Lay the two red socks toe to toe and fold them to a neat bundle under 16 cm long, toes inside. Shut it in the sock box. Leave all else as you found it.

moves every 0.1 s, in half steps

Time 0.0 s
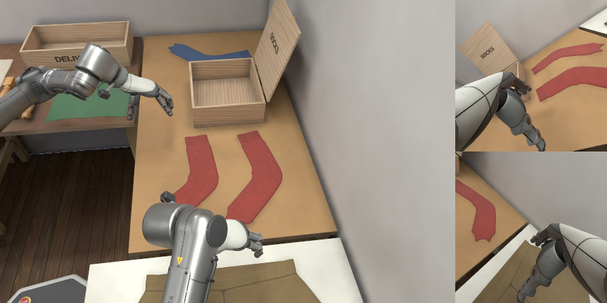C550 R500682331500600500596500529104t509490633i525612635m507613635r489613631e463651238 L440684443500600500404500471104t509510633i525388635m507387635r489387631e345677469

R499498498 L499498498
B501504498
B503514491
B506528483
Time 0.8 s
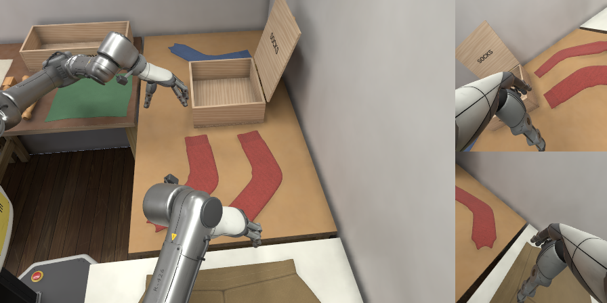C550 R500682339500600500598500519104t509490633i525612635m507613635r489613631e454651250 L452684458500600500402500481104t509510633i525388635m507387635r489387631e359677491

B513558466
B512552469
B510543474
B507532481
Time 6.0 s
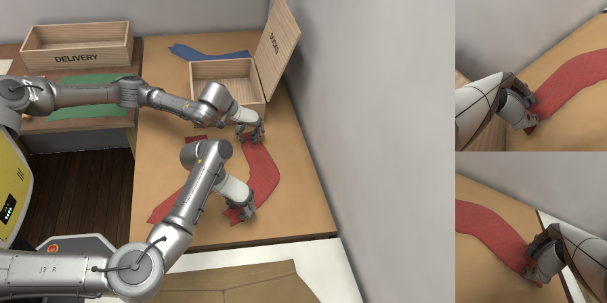C550 R509720382504600498591496459023t515530634i525569635m506569635r489569631e455664310 L519720450504600501401504486020t516468634i525432636m506432635r489431631e414694483

R493502500t500503501i500495500m500495500r500495500 L492502498t501496500i500505500m500505500r500505500
R493502500t501504500i500495500m500495500r500495500 L493502497t501496500i500505500m500505500r500505500
R493502500t501504500i500495500m500495500r500495500e502488506 L493502497t501496500i500506500m500505500r500505500
R493502500t501505500i500494500m500494500r500495500e502486506 L492502496t501496500i500506500m500505500r500505500
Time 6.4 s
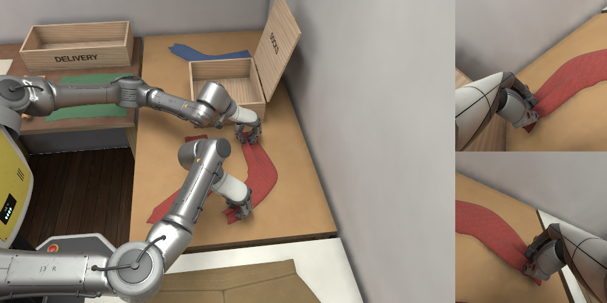C550 R508720382504600498591496459011t516536634i525563636m506562636r489563632e455663311 L518720450504600501401504486009t516463634i525438636m506438636r489437631e413695483

R494502502i500494500m500494500r500495500e501492504 L491502497t501496500i500506500m500505500r500505500
R491502501t501504500i500494500m500494500r500495500e499502503 L492502498t501497501i500506500m500506500r500505500
R491502501t501504500i500494499m500494499r500494500 L492502498t501497500i500507499m500506499r500505500
R493502500t501504501i500494499m500494500r500494500 L492502496t501495500i500507498m500506499r500506500
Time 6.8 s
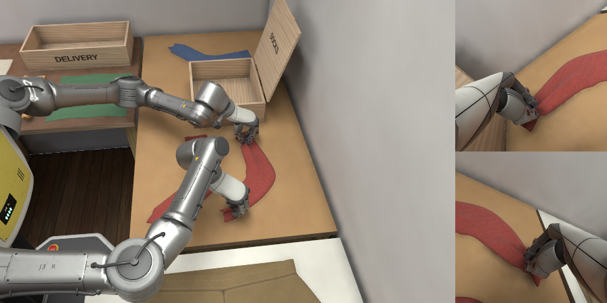C550 R507720383504600498591495459000t517541634i525556636m506556636r489556632e456662311 L517720450505600501401505486000t517460635i525444636m506443636r489444632e412695484

Ri500495499r500495500 Lt501493499m500506499r500505500
Rt501505500 L496502498t501494499i499504499m500502499
R497504499t501508500m500498499 Lt501489497i498507498m500504498
Rt501507498m500496498 Lt502484495i497510497m499506497
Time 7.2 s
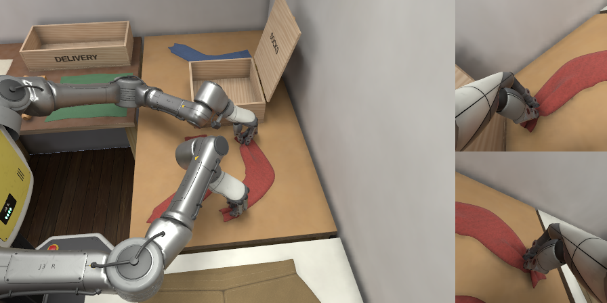C550 R507720383504600498591495459000t517542636i526555636m507554637r489551632e456662311 L516720450505600501401505486000t517460636i526446636m507444636r489449632e412695484

Rt502512496i498493497m500495497 Lt502484494
R497504499t502517494i497490496m499493497 Lt502484495
R497490499t502517494 L499490498t502484495
R496470498500502500500t502517494 L498472497500502500500t502484495
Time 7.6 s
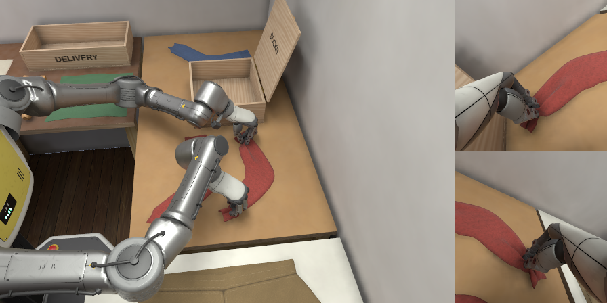C550 R506720383504600498591496459000t517543636i526554636m506553637r489551632e456661311 L516720450504600501401504486000t517460635i526447635m506446636r489449632e412695484

R494444495500504500500t502517494 L495446493500504500500t502484495
R488424489500504500500t502516495 L493426490500504500500t502484495e516462506
R478418479500504500500t502516495e503442483 L489418481500504500500t502484495e519458504
R468424468500504500500t502516495e502438474 L484422470500504500500t502484495
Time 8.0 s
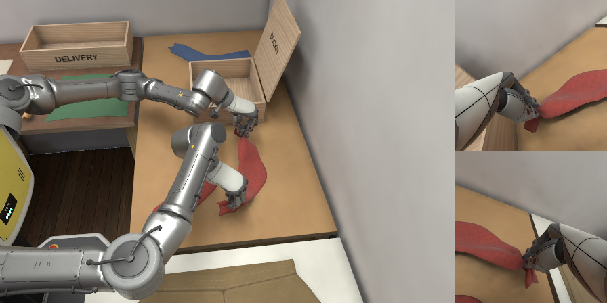C550 R504706381504600498590495456000t517543636i526554636m506553637r489551632e456652309 L515707448505600500401505489000t517460635i526447635m506446636r489449632e415688486

R461436464500504500500t502516495e498438470 L483432461500504500500t502484495
R457448462501504502500t502516494e494432467 L482444459500504500500t502484495
R461460464499504503500t502516494e493438476 L484458463500506500500t502484495
R470470470498504501500t502516495e492448481 L484468467t502484495
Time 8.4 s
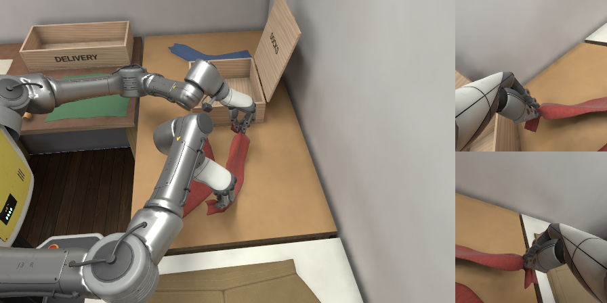C550 R496695374505600498588495454000t517543635i526554636m506553637r489551632e455638301 L512695440505600500400505493000t517460635i526447635m506446636r489449632e418684484

R480484482498504501500t502516495e494466492 L490482478t502484495
R492494491t502516495m500495497e498488497 L496492491t502484495
Rt502516494 L499498498501502502500t502484495
R499498498499500503500t502516494 Lt502484495
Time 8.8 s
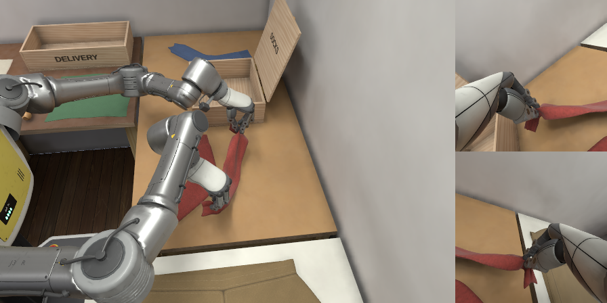C550 R494693372504600498588495452000t517543636i526554636m507553636r489551632e454633300 L511693438505600500400505494000t517460635i526447635m506446636r489449632e419683484

Rt502516494 L497498499500500500500t502484495
R496498498t502516495 Lt502484495
Rt502516495 Lt502484495
Rt502516495 Lt502484495
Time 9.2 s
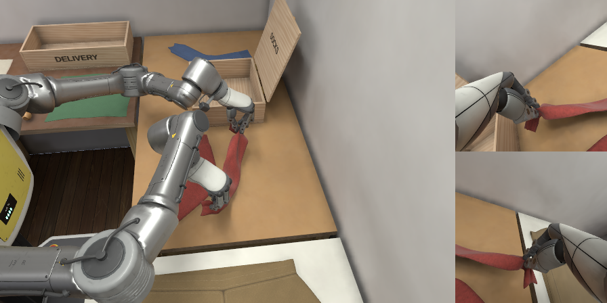C550 R493693372503600498588496452000t517543635i526554636m507553636r489551632e454633300 L511693438504600500400504494000t517460635i526447635m506446636r489449632e419683484

Rt502516494 Lt502484495
Rt502516494 Lt502484495
R484504499t502516494e499496503 L483502497t502484495
R463510499t502516495e498486504 L464510498500502500500t502484495
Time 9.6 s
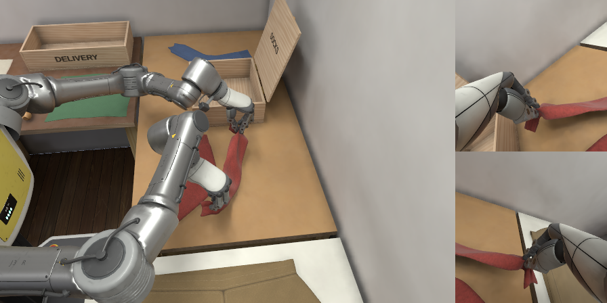C550 R493693372503600498588496452000t517543635i526554636m507553636r489551632e454633300 L510693438504600500400504494000t517460635i526447635m506446636r489449632e418683484

R444516500500502500500t502516495e498488508 L447520500t502484495
R432522501t502516495e497480517 L436526503500502500500t502484495
R429530506500502500500t502516494e498482521 L435530504t502484495
R431532509500502500500t502516494e498482528 L434534507t502484495
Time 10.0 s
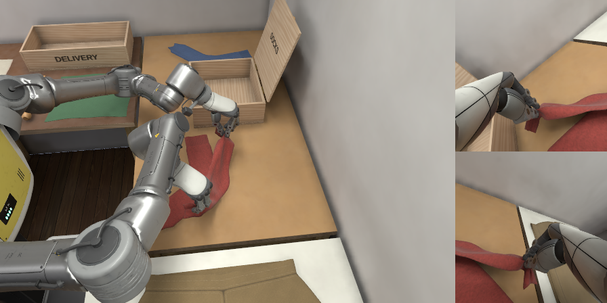C550 R480698372504600498587495451000t517543635i526554636m507553636r489551632e454628302 L498699439505600500400505495000t517460635i526447635m506446636r489449632e410689490

R433536512t502516494e501496536 L435538511499502503500t502484495
R436540513498502501500t502516495e503510537 L437540514t502484495
R437544514499504503500t502516495e502508542 L441544514500502500500t502484495
R441546514t502516495e500504546 L443546513500504500500t502484495
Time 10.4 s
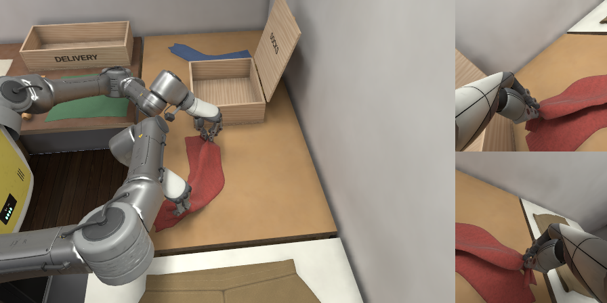C550 R466707375504600498586495450000t517543635i526554636m507553636r489551632e454628310 L485708442505600500400505496000t517460635i526447635m506446636r489449632e398695497

R448544512500502500500t502516494e501512543 L449544511t502484495
R455544509t502516494 L458542510t502484495
R467536506500502500500t502516494 L470534506501502502500t502484495
R478528503t502516495 L480526502t502484495
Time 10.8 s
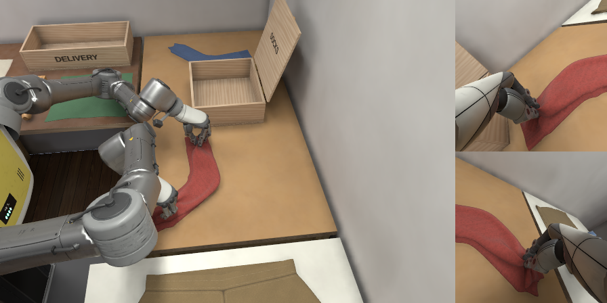C550 R457716378504600497586495448000t517543635i526554636m507553636r489551632e454632318 L476717444505600500400505498000t517460635i526447635m506446636r489449632e387699500

R487516502t501511496i498495498m500499498r500504500 L488514501t501489496i498504498m500501498r500496500
R494502499t499496499i500509501m500513500r500516502 Lt499503498i500490501m501488500r499484501
Rt497482499i500521501m500522500r500525501 Lt498515499i500477501m501476501r500471502
Rt496478499i500521500m500526501r500524499 Lt497519499i501475501m500481500r500480500
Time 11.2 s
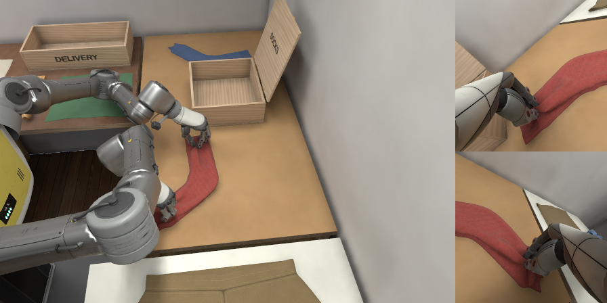C550 R455718378504600497585495448008t517539634i526563636m507564636r489566633e454633319 L474719444505600500400505499011t516463634i526439636m507434636r488433633e386700501

Ri499518499m500515500 Li499481499m500486499r500491498
Ri499508499m500507499 L499496498t499507500i499492499r500496498
Rm500501499 Li499498499
hold
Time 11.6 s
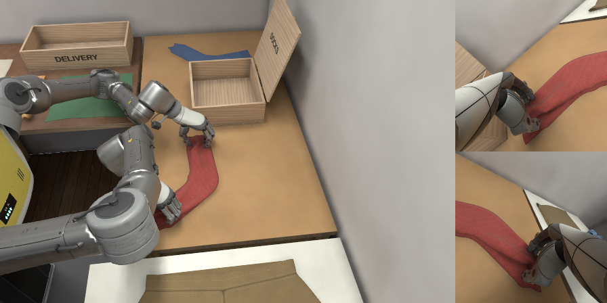C550 R455718378504600497585495448042t514522634i525579636m507580635r489580631e454633319 L475719444504600500400504498042t514479634i525420636m507421635r489421631e386700501

Rt500501500 Lt500499500i500501500
R499480498501494502500t500497500i500503500m500503500r500503500 L499484498t500503500i500497500m500497500r500496500
R499456496501488502500t499494500i500506500m500506500r500506500 L498466497500502500500t499506500i500494500m500494500r500493500
R504432481500480500500 L495446489500514500500r500494500
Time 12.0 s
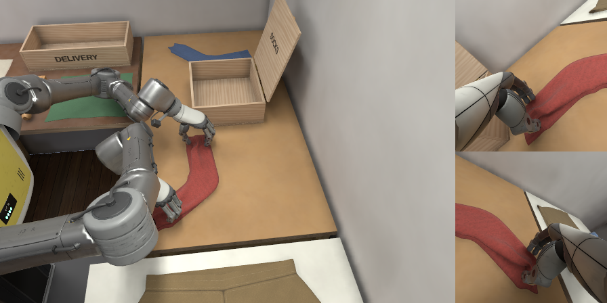C550 R456714378503600498588496452047t513519634i525582636m507583635r489583631e454630317 L475716444504600500400504499047t513481634i525418636m507418635r489417631e387699501

R508420463500476500500 L492430478500528500500
R517422437499472503500t500499500 L486430456500542500500t500501500
R524432415499470503500 L478438433503552501500
R530444399501470502500 L474456416503560501500
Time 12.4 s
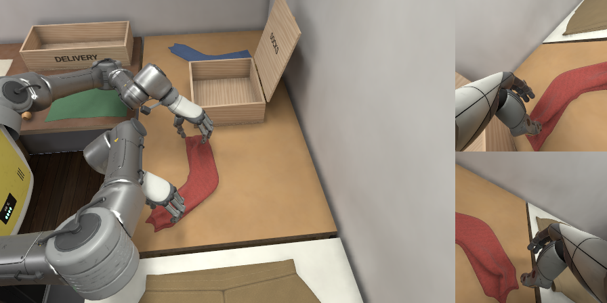C550 R458700369503600498595497468053t513516634i525585636m507586635r489586631e450617296 L473704438504600499403504522054t513484634i525415636m507414635r489414631e392690503

R532448395501468502500 L471470408501566502500
R530454399499466503500 L470482404499572503500
R528456403499466503500 L469490402499578503500
R523460411501468502500 L469494402501580502500
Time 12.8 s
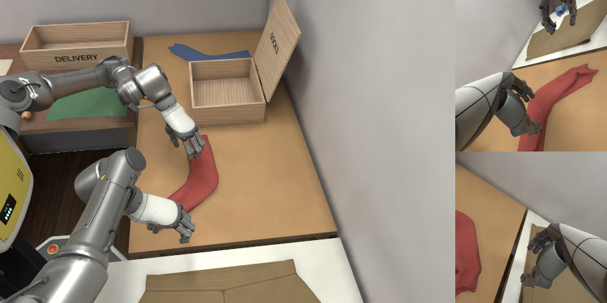C550 R466689345502600499600498495054t513516634i525585636m507586635r489586631e436613263 L466698416503600500430502572054t513484634i525415636m507414635r489414631e400686499

R523464421501470502500 L469494402500580500500
R519470433501472502500 L469494402498582501500
R516476445501474502500 L469494402499582503500e575498429
R512482460501476502500 L470500407501580502500
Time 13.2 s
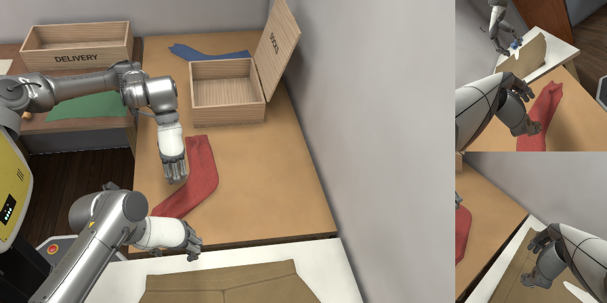C550 R470682331500600500599500516054t513516634i525585636m507586635r489586631e421615244 L459697396502600499483501598054t513484634i525415635m507414635r489414631e414684488

R508486473500480500500 L470508411501578502500
R503492486500488500500 L475520425501574502500
R499496496 L480530439499570503500
L487538460499564503500
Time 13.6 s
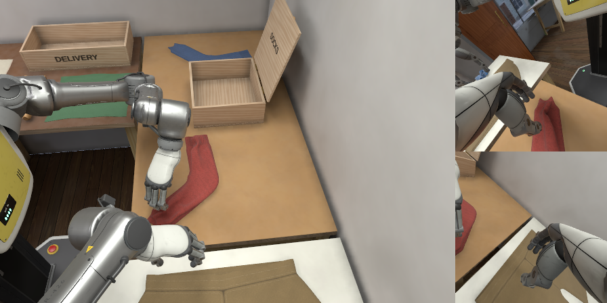C550 R472681326500600500597500526054t513516634i525585636m507586635r489586631e417616239 L454701379501600500537500593054t513484634i525415636m507414635r489414631e427684472

L491540480500556500500
L494534492500544500500
L496524498500532500500
L498514501502518499500
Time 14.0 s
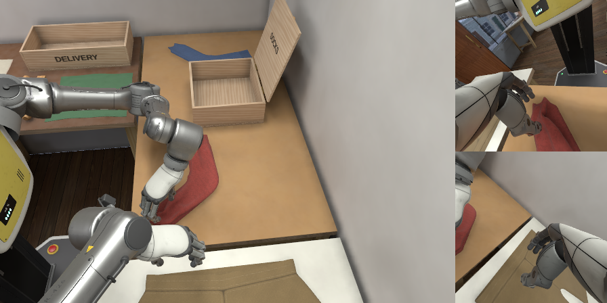C550 R472681326500600500597500526054t513516634i525585636m507586635r489586631e417616239 L453709376500600499566501575054t513484634i525415636m507414635r489414631e431686463

hold
hold
L497498502500500500500
hold
hold
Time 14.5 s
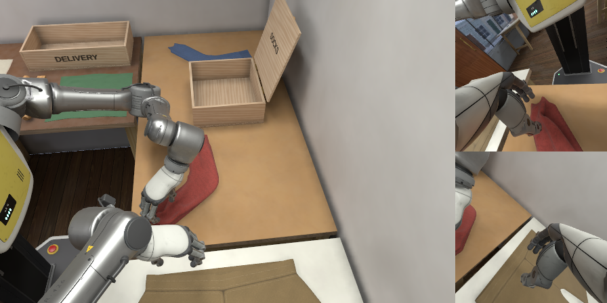C550 R472681326500600500597500526054t513516634i525585636m507586635r489586631e417616239 L453709376500600500569500573054t513484634i525415635m507414635r489414631e431686463

R496500505
hold
hold
hold
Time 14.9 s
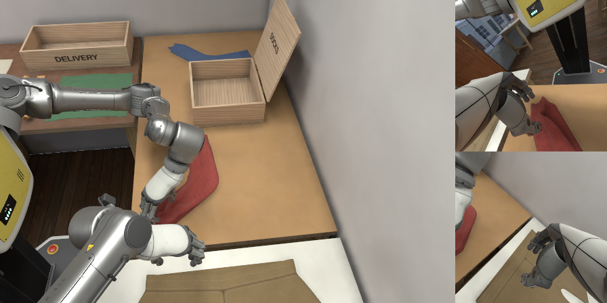C550 R471681327500600500597500526054t513516634i525585636m507586635r489586631e417616239 L453709376500600500569500573054t513484634i525415635m507414635r489414631e431686463

L497514502
L497532502
L495542503
L495542503500502500500
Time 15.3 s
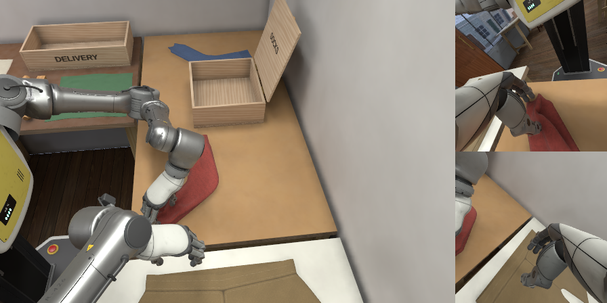C550 R471681327500600500597500526054t513516634i525585636m507586635r489586631e417616239 L453716377500600500569500573054t513484634i525415636m507414635r489414631e429689463

L496534501
L498524501t500498500i500502500m500502500r500502500
L499512503t501495500i500505500m500505500r500505500
L501504504i500505500
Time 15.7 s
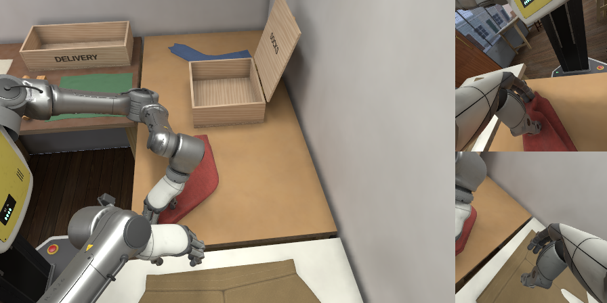C550 R471681327500600500597500526054t513516634i525585636m507586635r489586631e417616239 L453720377500600500569500572050t513483634i525418636m507417635r489417631e428692463

L502504506t501495500i500505500m500505500r500505500
L503504508t501495500i500505500m500505500r500505500
L503504508i500505500m500505500r500505500
L502504506t501496500i500506500m500505500r500505500
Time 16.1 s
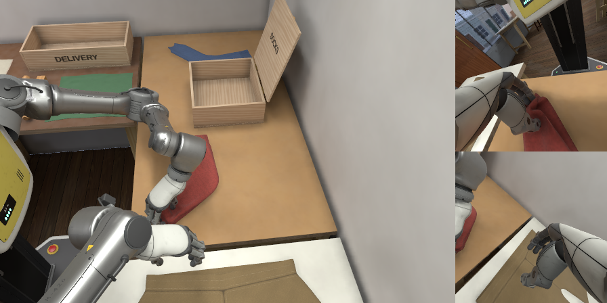C550 R471681327500600500597500526054t513516634i525585636m507586635r489586631e417616239 L454720378501600500569500572039t514478634i525424636m507423635r489423631e428691463

L500504507t501496500i500506500m500504500r500505500
L501504509t501496500i500506500m500504500r500505500
L503504508t501496500i500506500m500504500r500505500
L503504508t501496500i500506499m500504500r500505500
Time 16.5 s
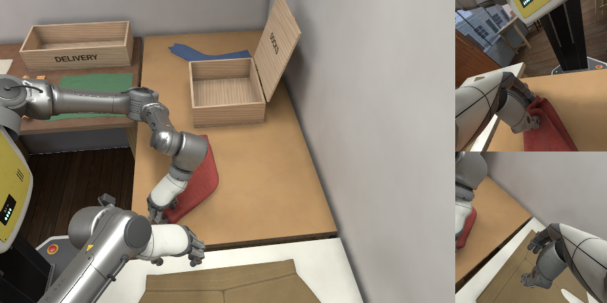C550 R471681327500600500597500526054t513516634i525585636m507586635r489586631e417616239 L455720379501600500569500572028t515473634i525431636m507428635r489429631e428691464

L502504506i500506500m500504501r500505500
L501504509t500497501i500505500m500504501r500505500
L501504509t500497500i500505500m500505500r500505500
L501504509t501497501i500506500m500506500r500505500
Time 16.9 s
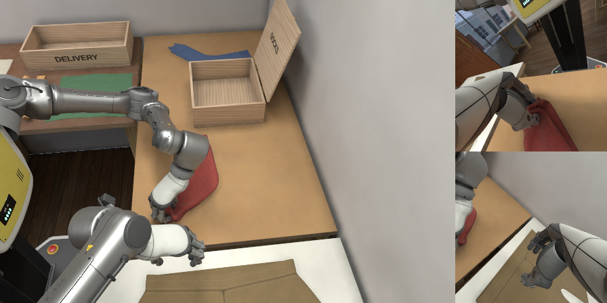C550 R471681327500600500597500526054t513516634i525585636m507586635r489586631e417616239 L456720380501600500569500572017t515469634i525437636m507434635r489435631e428691464

L503504508t501496500i500506500m500505500r500505500
L503504508i500506500m500505500r500505500
L503504508t501496500i499507499m500506500r500505500
L503504508i499508499m500506500r500505500
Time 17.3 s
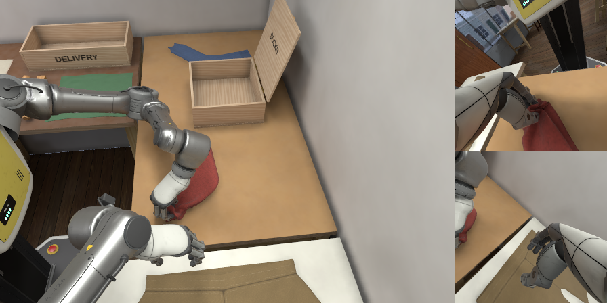C550 R471681327500600500597500526054t513516634i525585636m507586635r489586631e417616239 L456720380500600500569500572010t516466634i526441637m507439636r489441631e428691464

L503504508t501495500m500506499r500505500
L504506509t501496500i499503499m500507499r500505500
Lt500498500m500507499r500505500
Lt501496499i499505498m499502499
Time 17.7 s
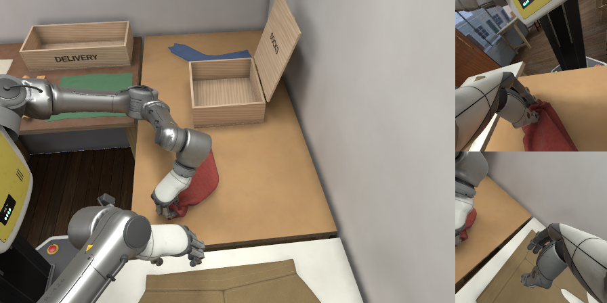C550 R471681327500600500597500526054t513516634i525585636m507586635r489586631e417616239 L457720381500600500569500572007t516466635i525441637m507444636r489448632e428690465

Lt501490497i498510497m499503498
Lt502484495i498512496m499504497
Lt502482494i497513495m500506497
Lt502482495
Lt502482495
Lt502482495
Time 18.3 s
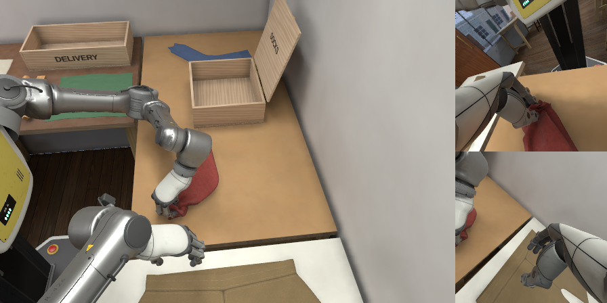C550 R471681327500600500597500526054t513516634i525585636m507586635r489586631e417616239 L457720381500600500569500572005t516464635i526444636m507443636r489449632e428690465

L499498506t502483495
L501484509t502483495
L505464518497494502500t502483495
L509444528491484504500t502483495
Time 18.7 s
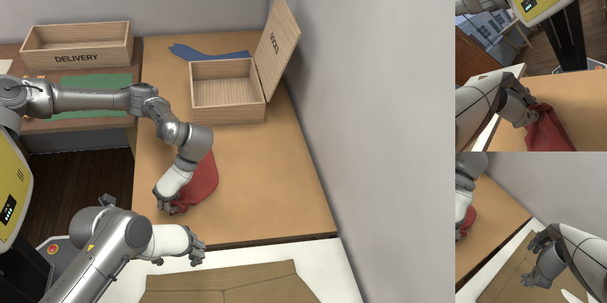C550 R472681327500600500597500526054t513516634i525585636m507586635r489586631e417616239 L458715384499600498567502574005t516464635i526444636m507443636r489449632e428689466

L513434540486476505500t502483495
L517436549486474507500t502483495
L521446558486474507500t502483495
L524458563486474507500t502483495
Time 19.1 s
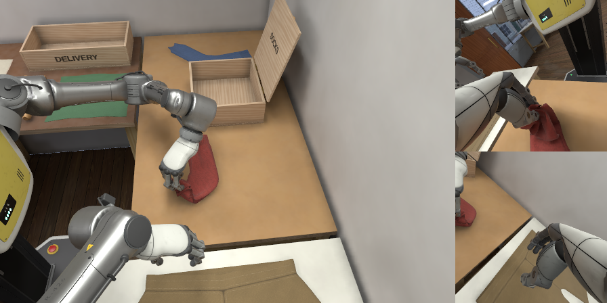C550 R471681327500600500597500526054t513516634i525585636m507586635r489586631e417616239 L462704392497599489553511584005t516464635i526444636m507443636r489449631e424685476

R498498501 L527470571486472505500t502483495
L528486576486472505500t502483495
L528502576487474506500t502483495
L528516576487474506500t502483495
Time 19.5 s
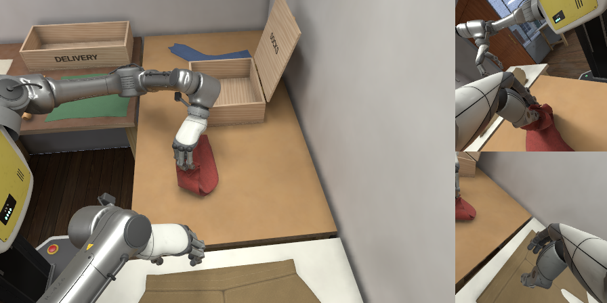C550 R471681327500600500597500526054t513516634i525585636m507586635r489586631e417616239 L469701409496597477533523591004t516464635i526444636m507443636r489449631e415685486

L527528571486474505500t502483495
L524538566486474505500t502483495
L520542557486474505500t502483495
L516542545486474505500t502483495
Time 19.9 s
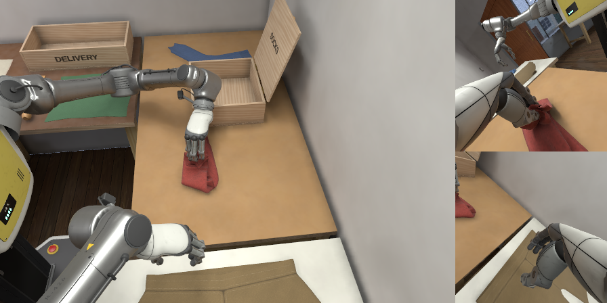C550 R471681327500600500597500526054t513516634i525585636m507586635r489586631e417616239 L474709422497594466514534593004t516463635i526444636m507443636r489449631e406691492

L510540532489476505500t502483495
L505530521491480504500t502483495
L504518512494486502500t501485495i497510496m499505497r500498500
Lt500494497i499500499m499497499r500491501
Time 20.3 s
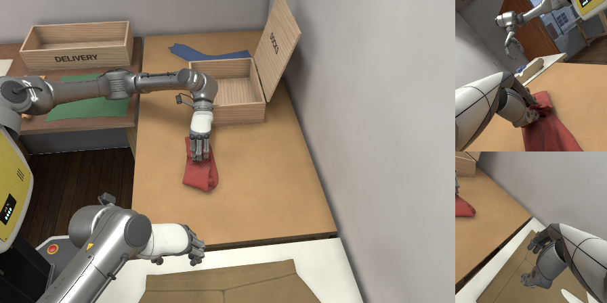C550 R471681327500600500597500526054t513516634i525585636m507586635r489586631e417616239 L476715426499592460501540591004t516463635i526444636m507443636r489448631e399696495

Lt499504499i500487500m499487499r500483500
L497498499500500500500t499509500i499484500m500486499r500481500
Lt498510501i499483499m500486500
Lt499507500i499492499m500494500r500492500
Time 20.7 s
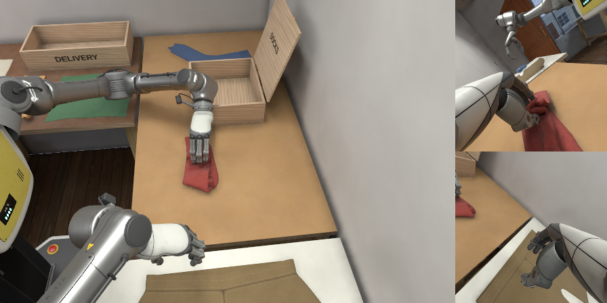C550 R471681327500600500597500526054t513516634i525585636m507586635r489586631e417616239 L476715426499591460501540591030t515472634i525426636m506426635r489428632e399696495

Lt500502500i500498499r500497500
Li500501500
hold
Lt500501500i500499500m500499500r500499500
L496486505t499504500i500496500m500496500r500495500
L495472513t499505500i500495500m500495500r500495500
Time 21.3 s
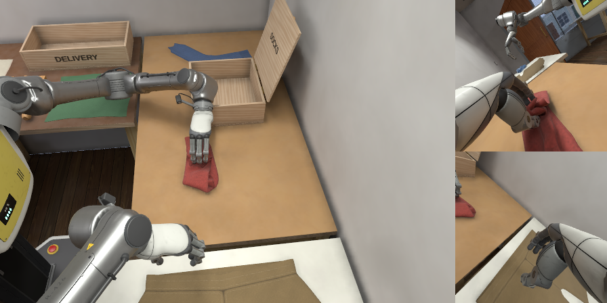C550 R471681327500600500597500526054t513516634i525585636m507586635r489586631e417616239 L476714427499591460501540591033t515474634i525425635m506425635r489424632e399696495

L495450513509506499500
L496432508519512496500
L503428483529516497500
L508438455535518495500
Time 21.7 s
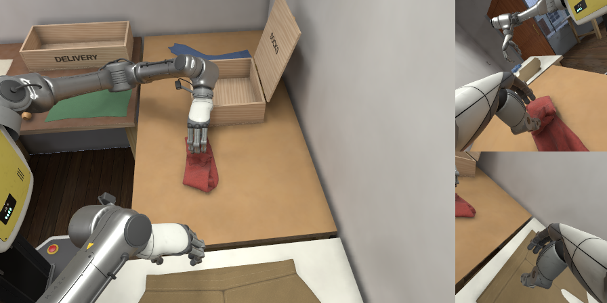C550 R471681327500600500597500526054t513516634i525585636m507586635r489586631e417616239 L476702428499596471508529595041t514478634i525421635m506421635r489421632e405686496

L516462443540520494500
L521488446540522494500
L519506458534520496500
L514510471528516495500
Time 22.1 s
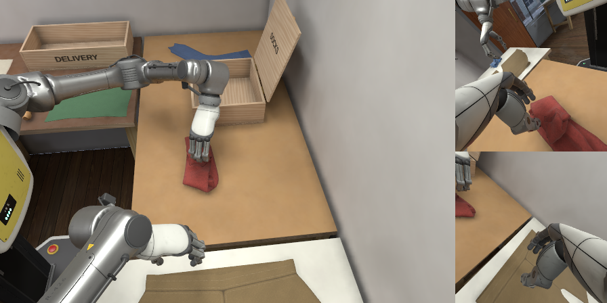C550 R472681327500600500597500526054t513516634i525585636m507586635r489586631e417616239 L480698418500600499523501597041t514478634i525421635m506421635r489421632e420676485

L505506487518510495500
L499502496
hold
hold
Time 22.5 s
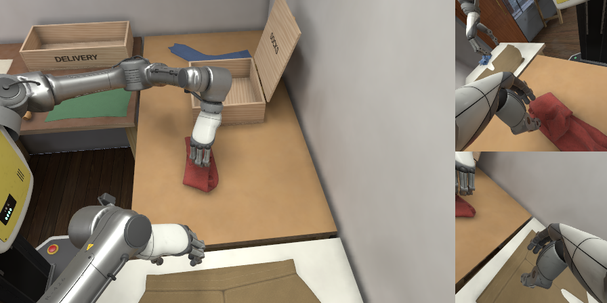C550 R471681327500600500597500526054t513516634i525585636m507586635r489586631e417616239 L481700417502600507528493596041t514478634i525421635m506421635r489421632e423675482

hold
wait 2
L497500502
hold
hold
